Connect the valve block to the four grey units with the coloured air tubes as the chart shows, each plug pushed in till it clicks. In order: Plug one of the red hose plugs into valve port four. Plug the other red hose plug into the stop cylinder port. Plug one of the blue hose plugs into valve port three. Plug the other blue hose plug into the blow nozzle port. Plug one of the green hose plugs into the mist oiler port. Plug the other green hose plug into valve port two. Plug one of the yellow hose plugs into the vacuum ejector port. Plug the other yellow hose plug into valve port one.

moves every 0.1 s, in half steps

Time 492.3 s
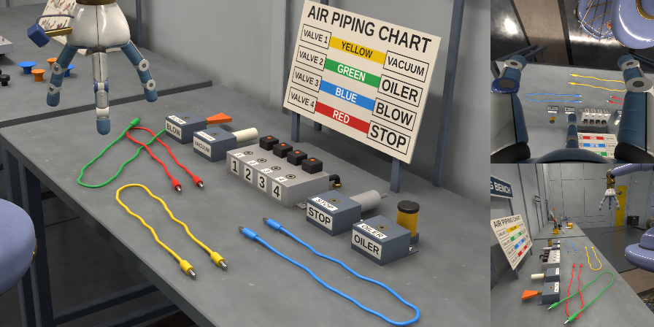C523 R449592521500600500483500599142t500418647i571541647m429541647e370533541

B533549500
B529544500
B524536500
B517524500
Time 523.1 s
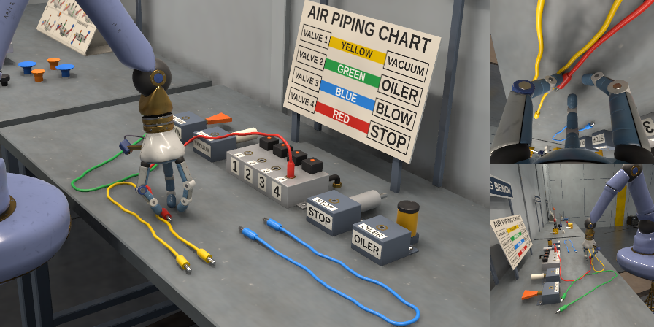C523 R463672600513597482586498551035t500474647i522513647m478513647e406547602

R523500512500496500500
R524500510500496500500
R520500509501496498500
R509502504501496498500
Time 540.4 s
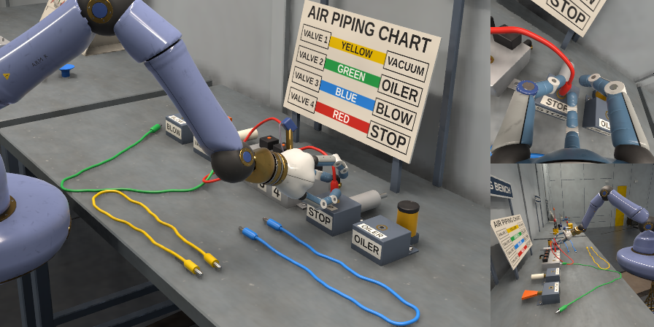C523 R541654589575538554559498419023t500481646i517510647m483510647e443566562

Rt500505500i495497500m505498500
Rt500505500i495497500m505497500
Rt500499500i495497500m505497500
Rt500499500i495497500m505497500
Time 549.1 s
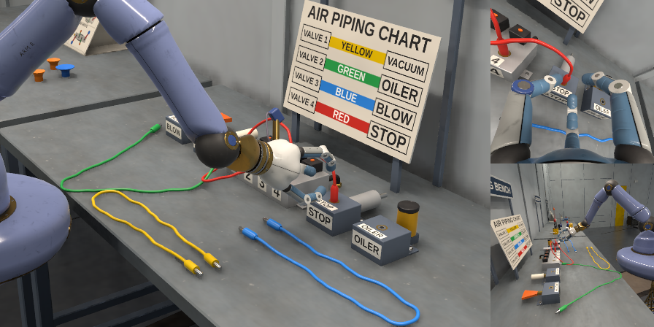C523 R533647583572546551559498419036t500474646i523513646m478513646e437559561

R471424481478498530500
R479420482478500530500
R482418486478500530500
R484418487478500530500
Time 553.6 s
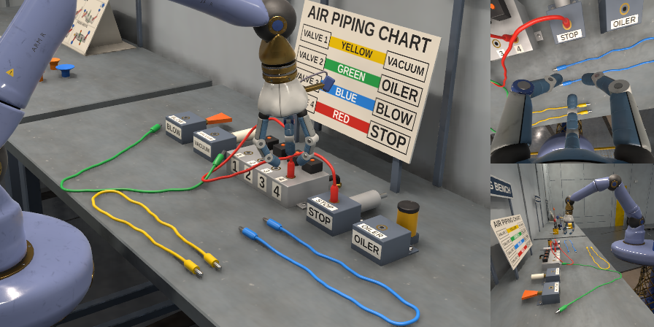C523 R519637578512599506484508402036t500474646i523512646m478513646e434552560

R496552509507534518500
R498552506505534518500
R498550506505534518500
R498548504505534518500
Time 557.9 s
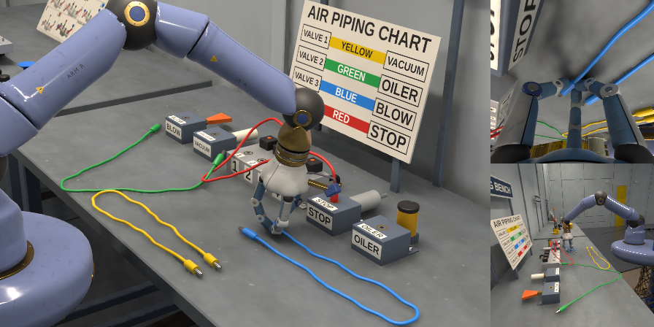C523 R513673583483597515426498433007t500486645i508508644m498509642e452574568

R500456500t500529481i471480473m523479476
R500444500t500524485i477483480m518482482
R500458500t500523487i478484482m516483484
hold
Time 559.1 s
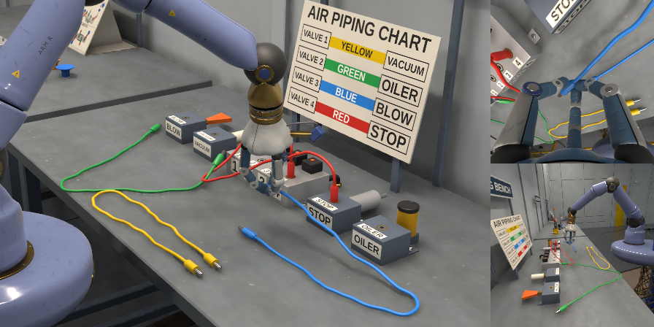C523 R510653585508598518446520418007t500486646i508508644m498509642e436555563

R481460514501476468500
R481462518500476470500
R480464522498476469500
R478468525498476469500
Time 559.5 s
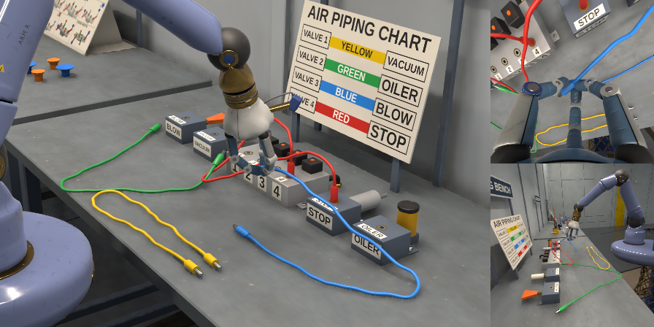C523 R506645589527594521467530411007t500486646i508508644m498509642e423546558

R478470530499476467500
R478472532498476469500
R478474532496476468500
R479476534496476468500
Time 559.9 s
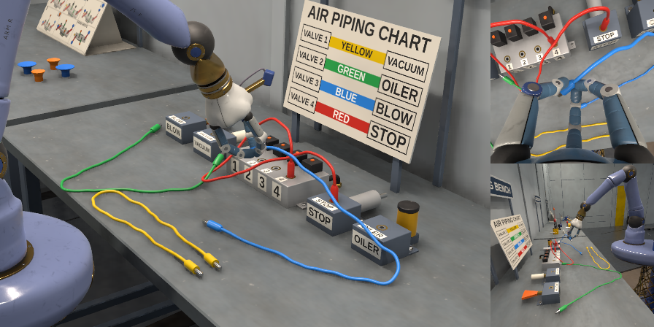C523 R502639595544586526491533406007t500486646i508508644m498509642e414540552

R478478536496478468500
R479480539497478466500
R482482540497478466500
R488488543495478467500
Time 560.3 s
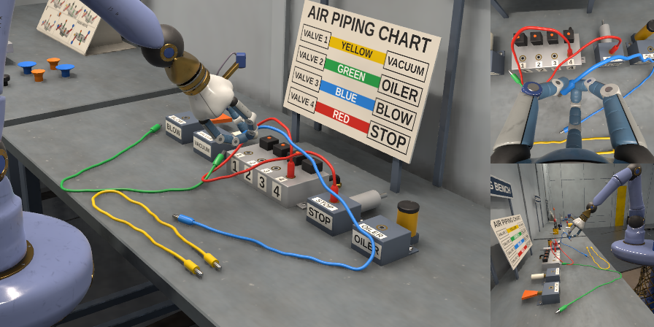C523 R499635604559574533514531406007t500486646i508508644m498509642e407538551

R495496546495478467500
R502504545495478465500
R509512539495480465500t500527483i474482477m520481480
R515518537494480465500t500529481i471480474m523479476
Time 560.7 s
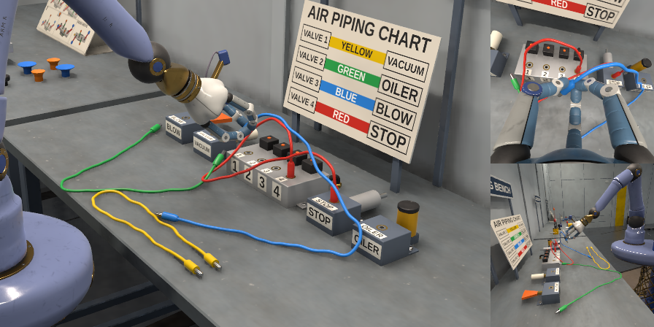C523 R500636613570560540535521408007t500486646i508508644m498509642e407541557

R521522533494480465500t500532478i469478469m526478472
R525526528494480465500
R525528524494482465500
R523528523494482465500
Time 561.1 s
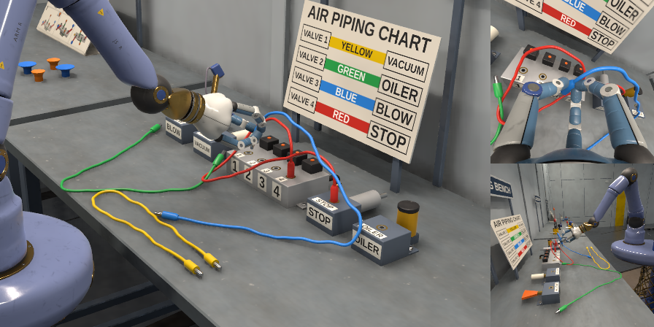C523 R505641620577543547550505414007t500486646i508508644m498509642e411548569

R524530521494482465500
R526530520494484465500e521566572
R524532519494484463500
R522532518494486465500
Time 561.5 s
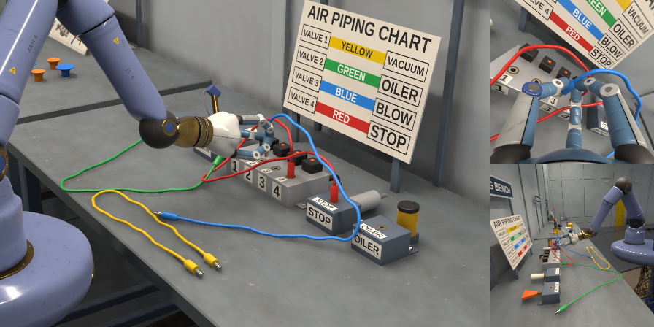C523 R510647625580525555559486421007t500486646i508508644m498509642e416561583

R524534515496492479500
R522532514
R514520508501500498500t500530480i471480472m523479475
Rt500525485i476483480m518482483
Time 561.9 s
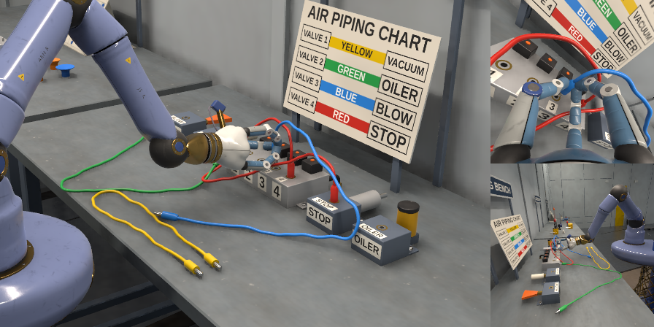C523 R514652627580521557560482422007t500486646i508508644m498509642e420571590

Rt500523486i478484482m516483484
hold
R500500500
R502502501503500508500
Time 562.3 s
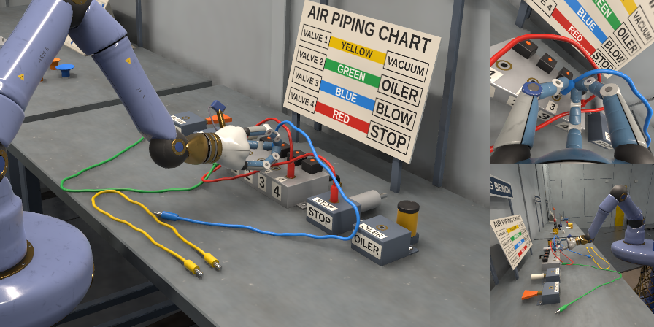C523 R514652627580521557560482422007t500486646i508508644m498509642e420571590

R505504504505502513500
hold
hold
hold
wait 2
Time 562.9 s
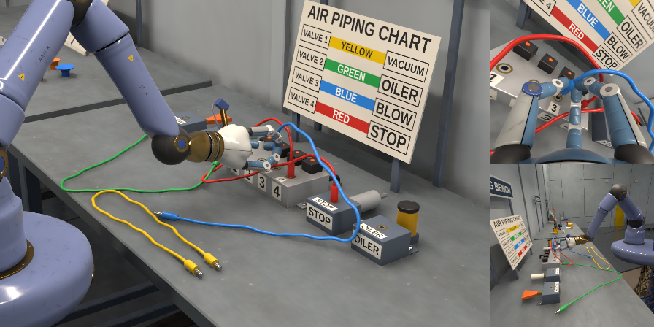C523 R515653628579524556560487421007t500486646i508508644m498509642e421569589

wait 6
R499502497503500499500
R497504497506502496500
R499506497506502496500
R502508501
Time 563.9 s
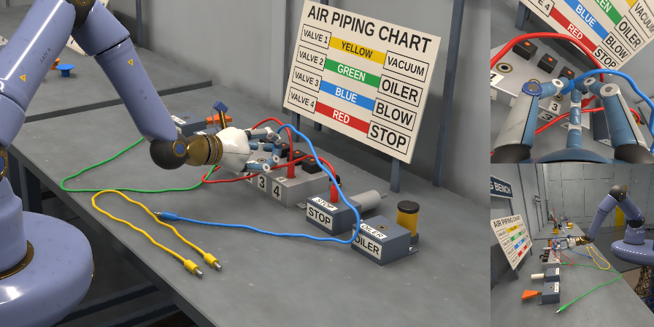C523 R514653627580521556559488420007t500486646i508508644m498509642e422571590

R504508500
R504508500
R502508501e499510506
R500510500t500525485i476483480m518482482e499512508
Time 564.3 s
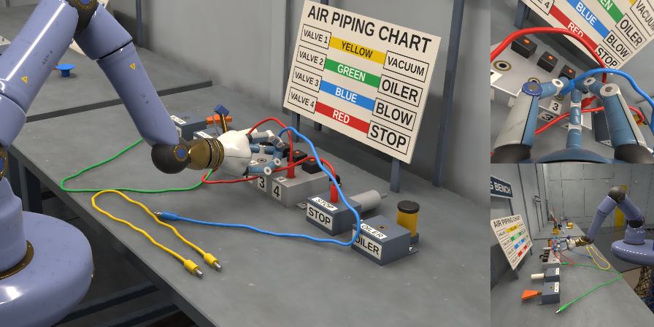C523 R515655627580520557559488420008t500486646i508508644m498509642e422573591

Rt500528482i473481475m521480478e499508506
R500504500t500531479i470479471m524478474
Rt500532478i468478469m525477472
hold
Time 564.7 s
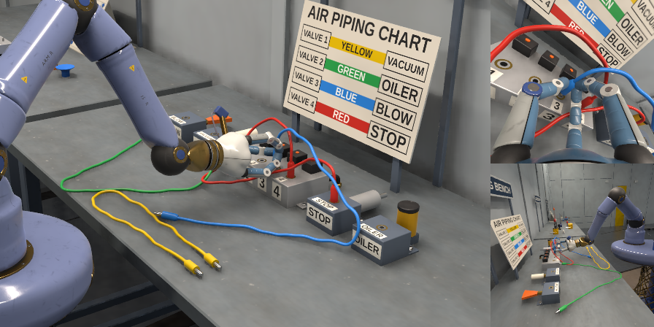C523 R515656627580520557559489420007t500486646i508508644m498509642e422574591

R500502500498500504500
R502504501490500513500
R502504501481500524500
R501502503478500532500t500530480i471480472m523478475
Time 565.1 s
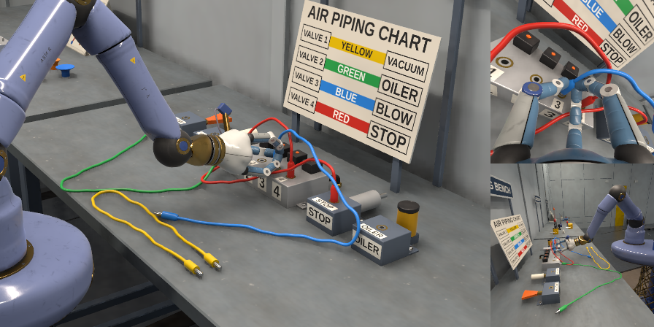C523 R515657627578531555560489421007t500486646i508508644m498509642e422569588

R501500503477498533500t500525485i476483480m518482482
R500504500484498521500t500523486i477484482m516482484
R502510501t500525485i476483480m518481482
R499512502t500528482i472481475m521480478
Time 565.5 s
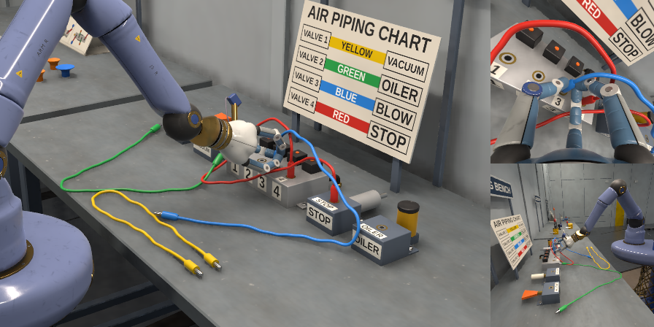C523 R515657628572547551562489423008t500486646i509508644m499509642e423563582

Rt500531479i469479471m523478474
Rt500532478i468478469m525477472
hold
hold
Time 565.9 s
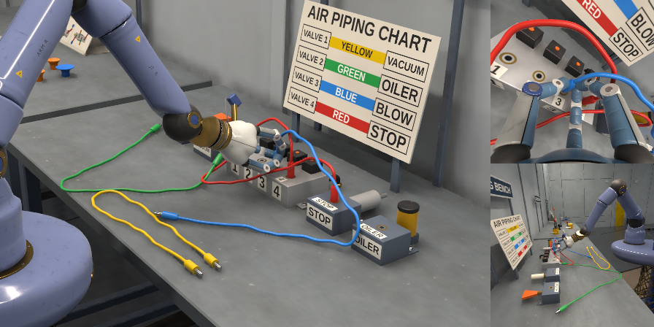C523 R515657628572547551562489423008t500486646i509508644m499509642e423563582

R500504500m525479472
R500498500t500524485i476483480m517483482
R500496500499500502500t500507496i494493495m500493497
R500494500t500494501i508501502m486502504
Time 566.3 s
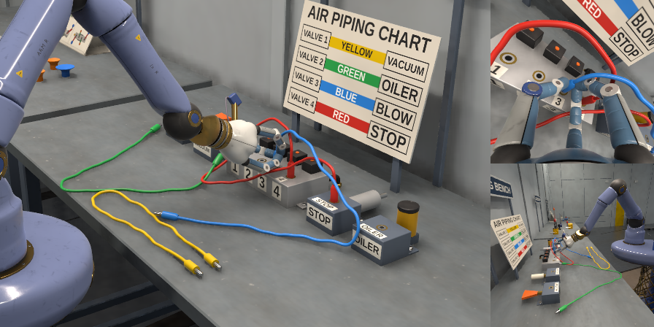C523 R515657627571548551562490423008t500485646i509508644m498509642e423562581

R502486501t500493501i510503503m484503504
R503480503t500493501i512503503e489492495
Rt500496500i510502502m492501502e492496499
R500494500t500499500i508502502
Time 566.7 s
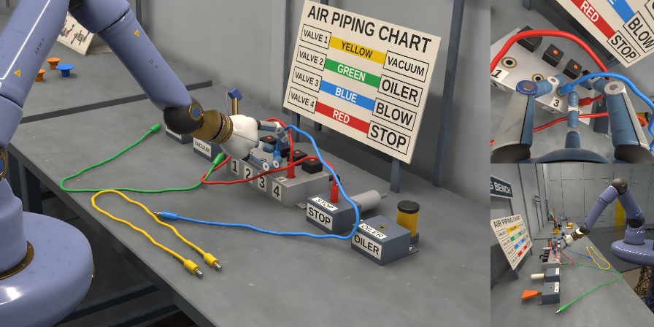C523 R515654628571548551563490423026t500478647i518511646m483511646e422561581

Rt500501500
Ri505501501
hold
Rt500503500i499498500m502499500
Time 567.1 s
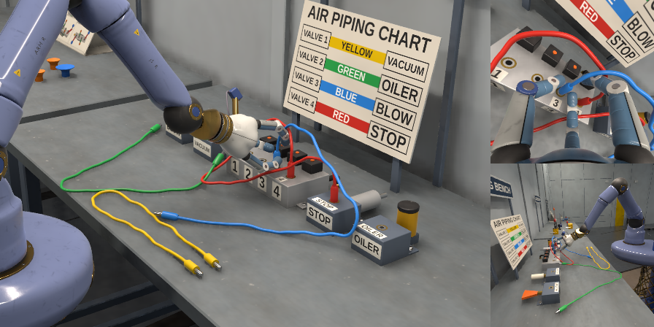C523 R515654628571548551562490423028t500479647i521512647m482511646e422560580

Rt500505500i495497500m504498500
Rt500505500
Rt500505500i494497499m504497500
R500500500t500505500i494497499m504497500
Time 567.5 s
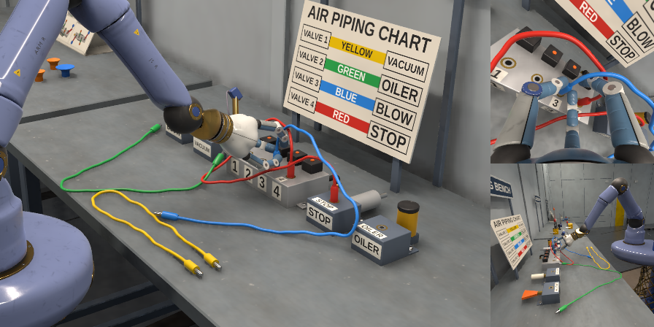C523 R515654628571548551562490423017t500485647i516509647m486508647e422560580

Rt500505500i495497500m504497500
Rt500500499i495497500m500500499
Ri495497499m499500499
Ri494496499
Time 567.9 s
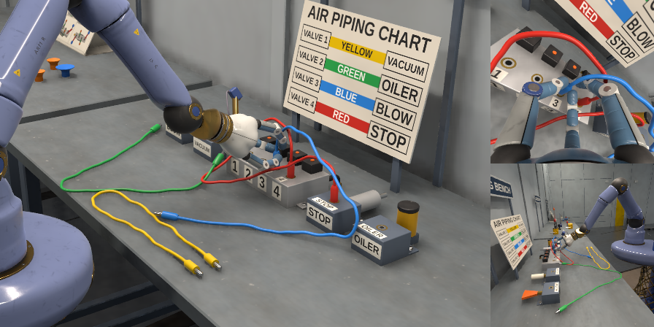C523 R515654628571548551562490423014t500485647i511507647m486508647e422560580

Ri494496499
hold
Ri494496499
Ri494496499
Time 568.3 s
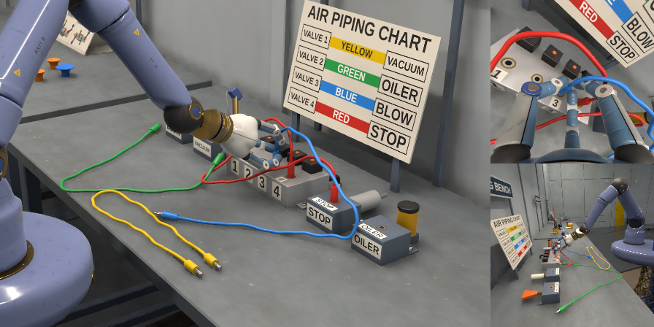C523 R515654628571548551562490423012t500484646i508505648m486508646e422560580

Ri494496499
R500502500i493495498
R500504500t500508497i488492492m510494495
R501508503t500521489i473484477m525486483
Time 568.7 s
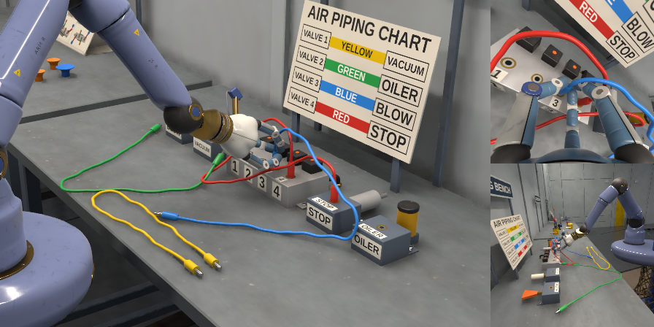C523 R515654628571548551562490423006t500485646i504503648m488507645e422560580

R501512503t500531479i463478460m535480469
R502518501t500532477i462477457m533479467
R502522501t500531478m527480473
R504526502
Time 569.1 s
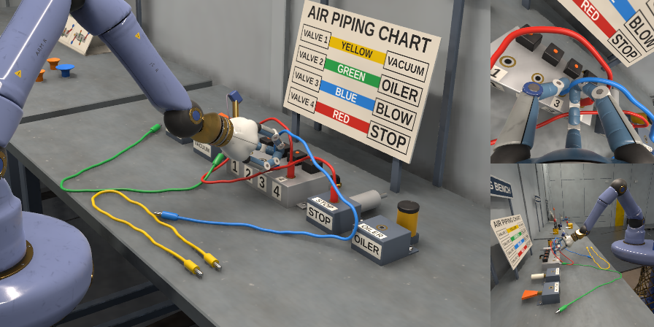C523 R516656628571547551562490423001t500487645i504503647m497507641e423562581

R504522502
R502520501
hold
hold
R502526501
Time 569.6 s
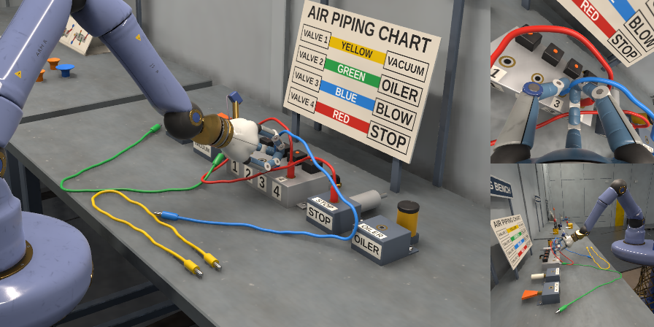C523 R516656628572547552562490422001t500487645i504503647m497507641e423562582

R502530501
hold
hold
R500512500
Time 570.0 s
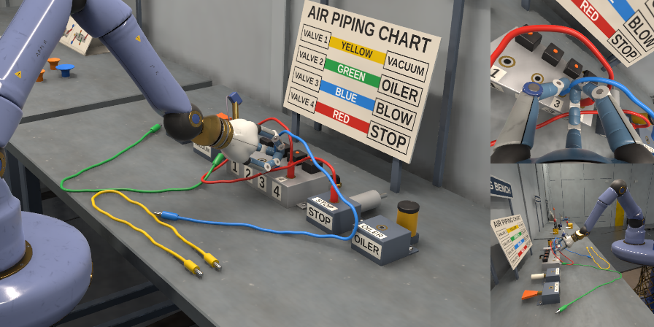C523 R516656628572546552562491422001t500487645i504503647m497507641e423563582

R498498499
R498496499
hold
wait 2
Rt500527482i466480464m523483478
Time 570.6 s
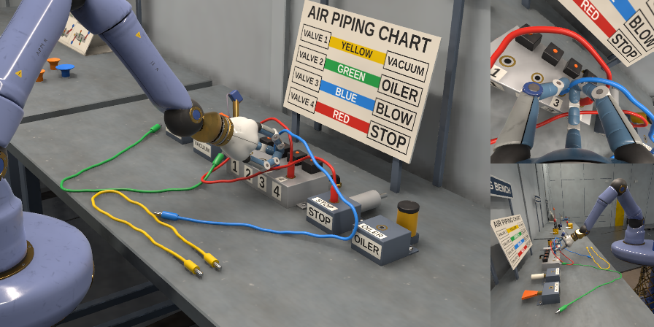C523 R515655628571548551562490423001t500487645i504503647m497506641e423561581

Rt500512492i484490484m509491492
Rt500494499i509505497m489503503
Rt500488501i518510500m482507505
R498500499t500486503i521511501
Ri519509501m485504504
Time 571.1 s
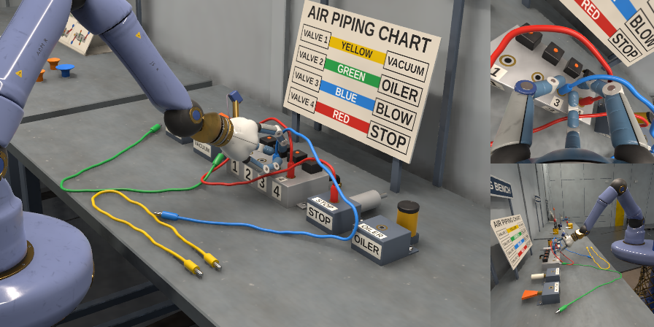C523 R515655628571548551562490423026t500477646i516511646m483512645e423561581

Rt500497501i514506501m494502502
Ri510504501
Ri507502501
Rt500501500i504500501m500499500
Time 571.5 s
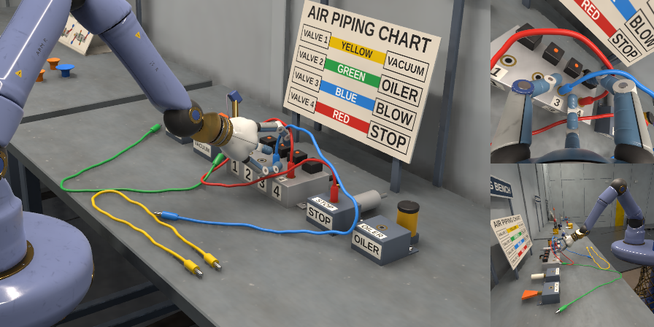C523 R515655628571548551562490423040t500473647i527516646m477514647e422561581

R497498497i502499501
R491496492i501499501
R480490485i500498501
R468480478499502502500i499498500e473476486
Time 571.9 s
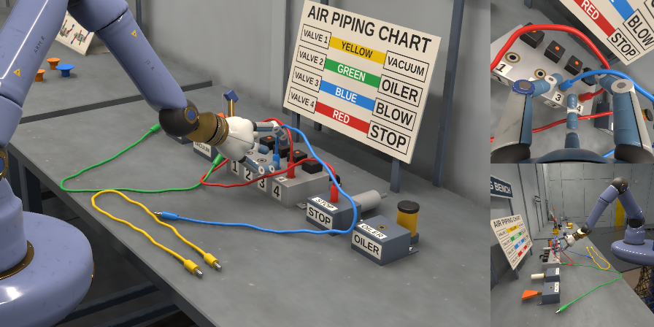C523 R512654625571548551562490423039t500474647i527515647m477513647e421560580

R464470473499508508500i498498500
R463462475500516520500i498498500
R468456478501522529500i497499500
R472450479500524530500i497499500
